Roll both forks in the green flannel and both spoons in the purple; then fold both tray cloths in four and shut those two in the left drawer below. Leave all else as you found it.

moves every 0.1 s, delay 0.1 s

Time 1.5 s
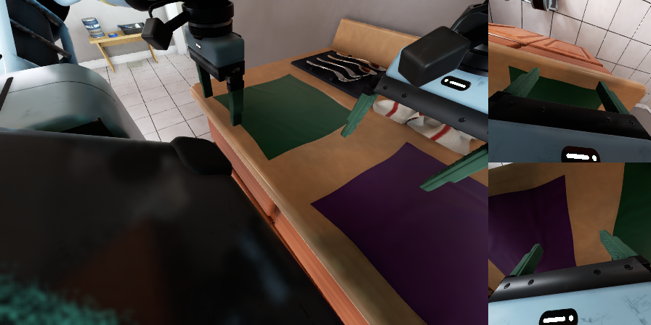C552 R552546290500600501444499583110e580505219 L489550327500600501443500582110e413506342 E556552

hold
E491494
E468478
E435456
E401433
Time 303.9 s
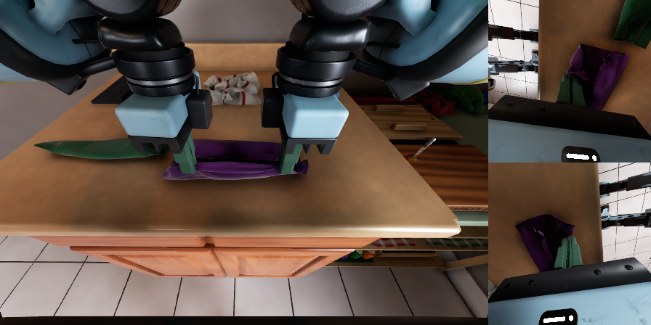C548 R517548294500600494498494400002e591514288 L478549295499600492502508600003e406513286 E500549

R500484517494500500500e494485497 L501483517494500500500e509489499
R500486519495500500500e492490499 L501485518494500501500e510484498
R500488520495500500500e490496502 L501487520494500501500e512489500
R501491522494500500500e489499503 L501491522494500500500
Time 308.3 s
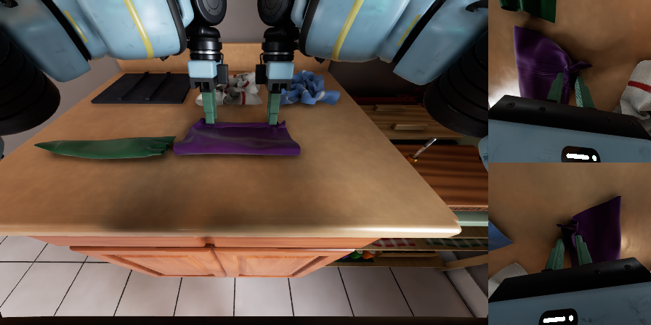C548 R518558339500598480498480402027e569514293 L478560341500598479501521598028e431513293 E500549

R504485495507500500503 L493486495507500500503
R506486491507500500500e520485492 L491486490507500500500e477484491
R507489487506500500500e523485491 L490488486506500500500e474484488
R509493482505500500500 L487492481505500500500
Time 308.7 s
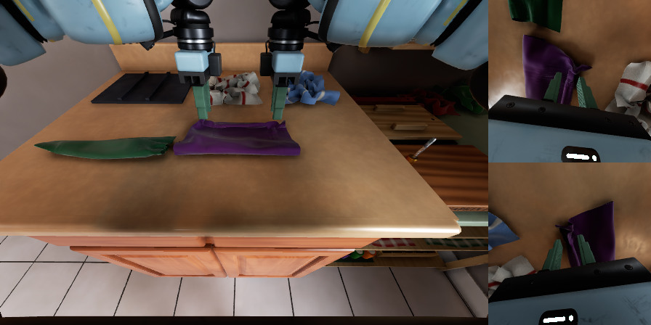C548 R520553335500600491498491400030e578508289 L475554337500599490501510599031e421507289 E500549

R509497479504500500503 L486497478504500500503
R509499478504500500500 L486500477504500500500
R509500479504500500500 L487501478504500500500
R508501483 L489500482503500500500
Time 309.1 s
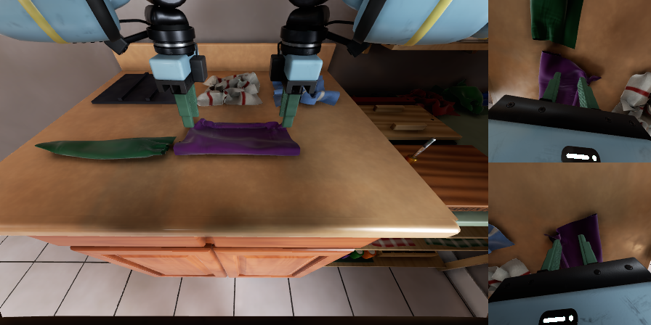C548 R524552326500600498498498400033e589506286 L469553327500600496501504600034e408505284 E500549

R505502488501500500500 L493500487
R503501494 L496501493500500500500
R501500498
hold
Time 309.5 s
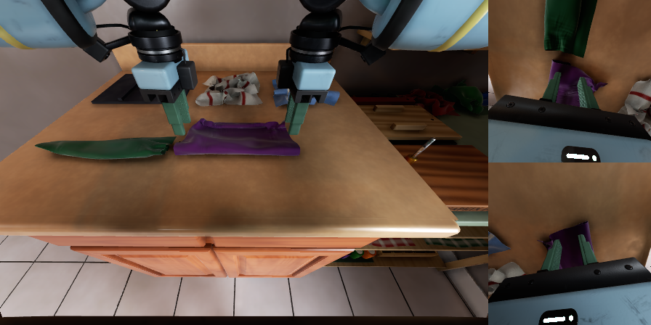C548 R526552323500600499498499400033e592506284 L467553324500600498501502600034e404505282 E500549

hold
R500503500e500498499 L500503500
R500506499 L499507499
R500509498 L499510498e497501499
R500511498 L499512498
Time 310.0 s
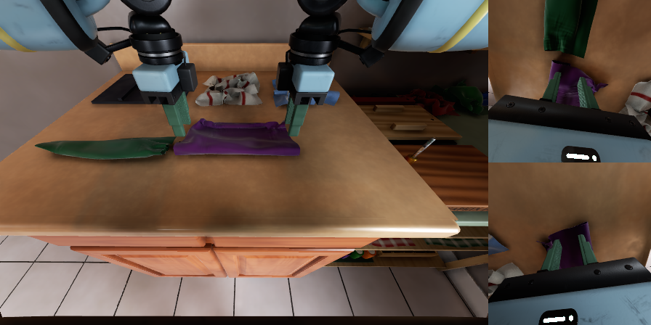C548 R525554322500600499499499400033e592506284 L467555323500600498501502600034e404505282 E500549

R501511498 L499512499500501500500
R500511499 L499512499
R500510499 L499510499
R500509500 L499509500500500500497
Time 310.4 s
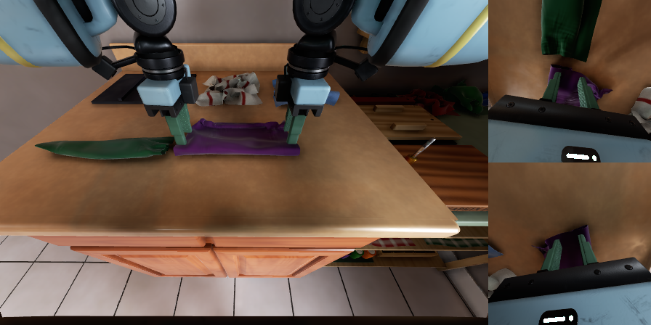C548 R525559322500600499498499400033e593508285 L467560323500600498502502600034e403507283 E500549

R500507500 L500507500
R500505500 L500505500
R500503500 L500503500500500500496
L500501500500500500509
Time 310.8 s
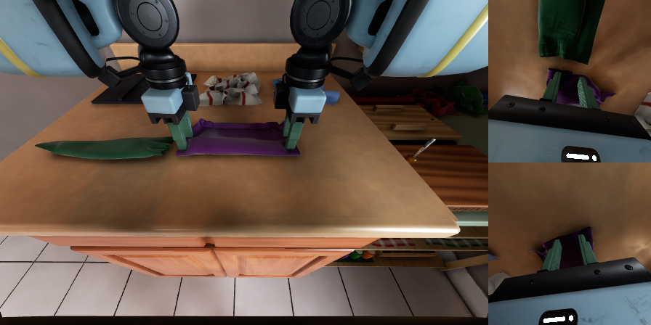C548 R526562322500600499498499400033e593509285 L466563323500600498502502600031e402508283 E500549

hold
hold
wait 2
R500501500 L500501500
R500502500 L500502500
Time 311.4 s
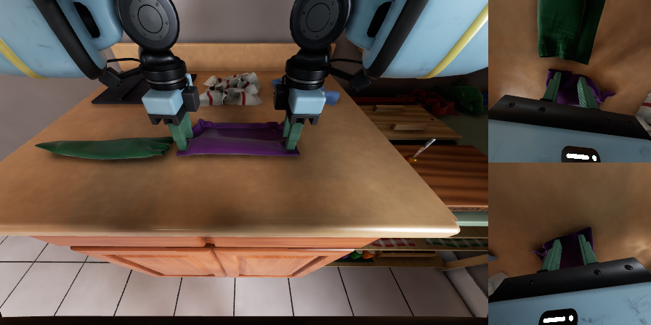C548 R525562322500600499498499400033e593510285 L467563323500600498502502600033e402508283 E500549

R500504500 L500503500
R500504500 L500504500
R501504500 L500504500
R501504500501500500497
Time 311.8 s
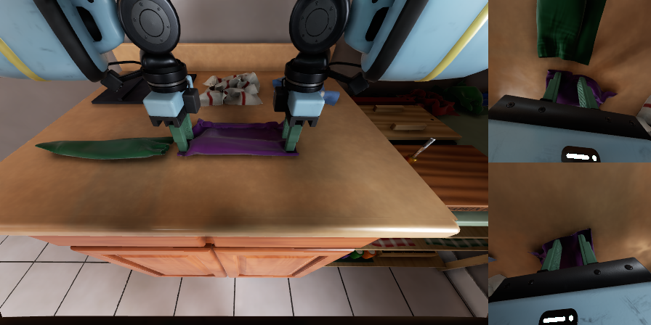C548 R525563322500600499498499400033e594510286 L467564323500600498502502600033e402509283 E500549

R500504500500500500490 L500504500
R500504500500500500490
R501504501500500499509
hold
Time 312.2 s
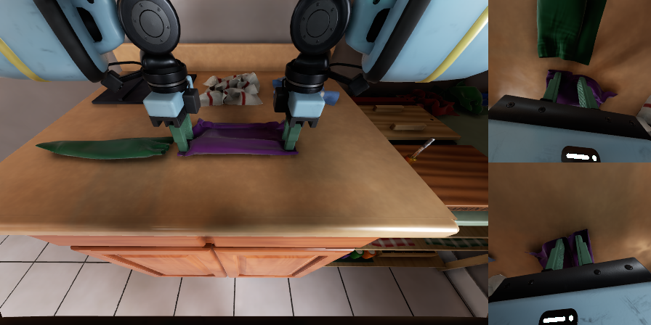C548 R525563322499600499498499400032e594510286 L467564323500600498502502600033e402509284 E500549

hold
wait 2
R500504500500500500494 L500504500500500500494
hold
L500503500
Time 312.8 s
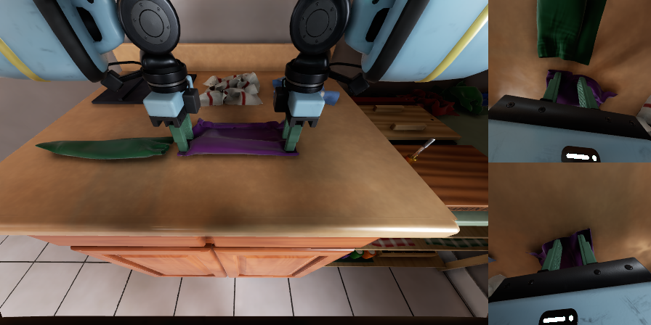C548 R525563322499600499498499400026e594511286 L467564323500600498502502600027e402509284 E500549

hold
R501504501501500499496 L500504501500500500496
hold
R501503502
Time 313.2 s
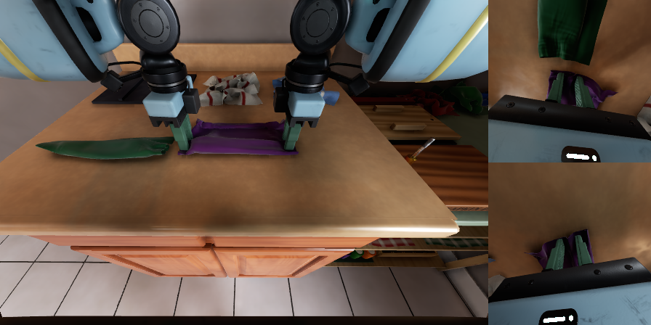C548 R525563321500600499498499400022e594510286 L467564323500600498502502600023e402509284 E500549

R501504502500500500500
R500504501500500500495 L499504501500500500495
hold
hold
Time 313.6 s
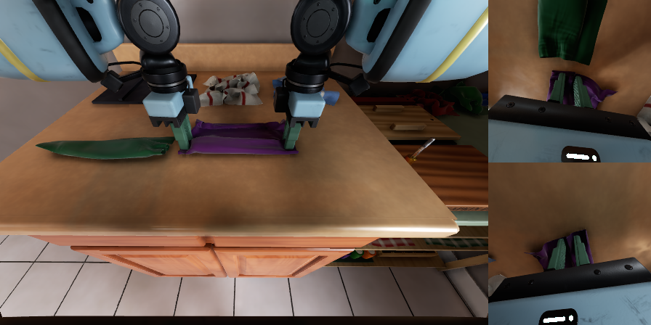C548 R525563321499600499498499400017e594511286 L467564323500600497502503600018e402509284 E500549

hold
R500504502500500499495 L500504502500500500495
hold
hold
R501504501
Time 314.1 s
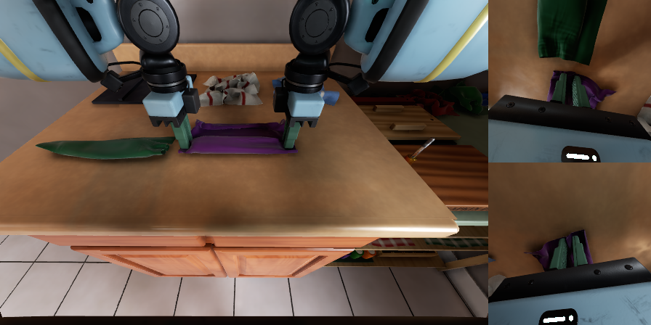C548 R525563322500600499498499400013e594510286 L467564323501600497502503600013e402509284 E500549

R501504501501500500497 L500504501500500500496
R500504502501500500497
hold
hold
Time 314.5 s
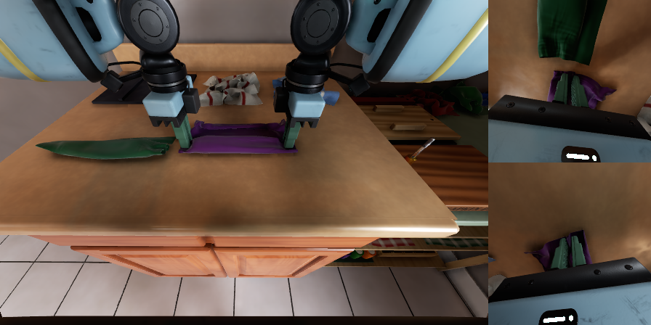C548 R525563322499600500498500400010e594510286 L467564323501600497502503600009e402509284 E500549

R501504501500500500497 L499504501500500501497
hold
L500504501500500500504
hold
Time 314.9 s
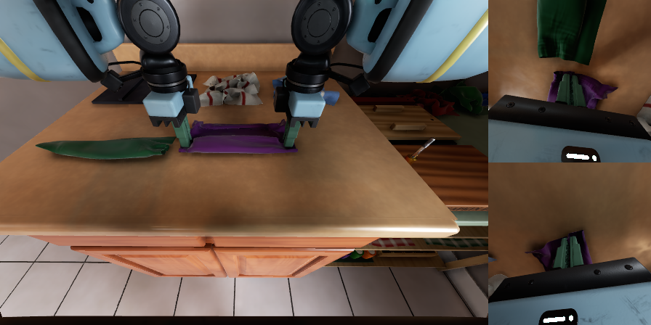C548 R525563322499600500498500400004e594511286 L467564323500600498502502600005e402509284 E500549

L500504500500499500495
hold
hold
hold
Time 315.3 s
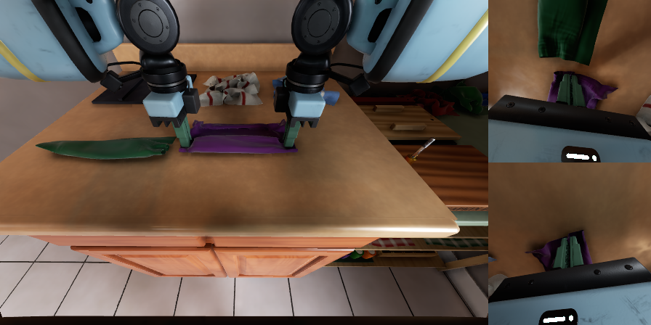C548 R525563322499600500498500400004e594511286 L467564323500600498502502600002e402509284 E500549

hold
hold
hold
L500504501
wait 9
R501505501
hold
R501504501
hold
hold
hold
hold
hold
hold
R501505501
hold
hold
R501504501
hold
hold
hold
hold
hold
hold
R501505501
hold
R501504501
hold
hold
hold
hold
hold
hold
hold
R501505501
hold
R501504501
hold
hold
hold
hold
hold
L500504501499500500510
L500504502499500500507
R501503501 L500503503499500500512
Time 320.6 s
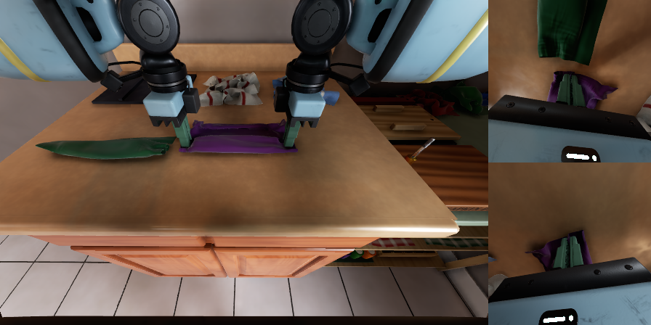C548 R525563322499600500498500400004e594511286 L467564323500600497502503600011e402509284 E500549

L500503503
R500503500500500499495 L500503503499501500506
L500503503
L500503503500500500506
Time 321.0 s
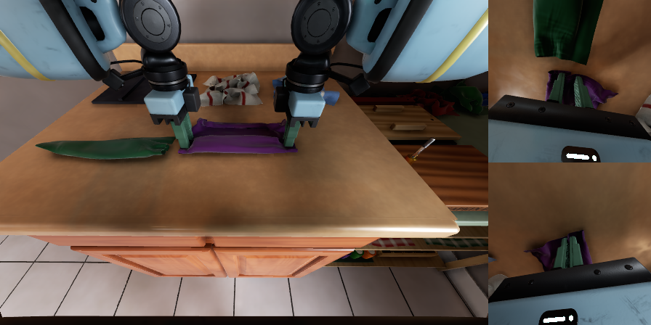C548 R525563322499600500498500400002e594511286 L467564324501600496503504600020e403510284 E500549

L500503503
R501502501 L500503503499500500506
L500503503
L500503503499500501506
